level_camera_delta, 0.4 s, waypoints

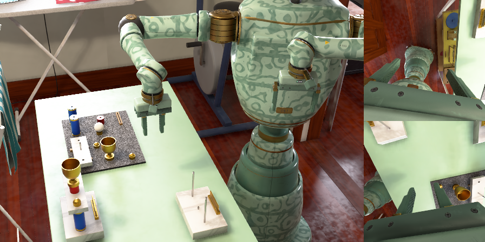R -79 955 1300, 0 100 -1, -96 0 -29, 44. L 362 856 1297, 0 100 0, -100 0 5, 110. Base. Camera 1139, 1 58 82, 100 -1 0

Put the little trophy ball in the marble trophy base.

R413524585501500500505 L500500500500500500500 B500500500
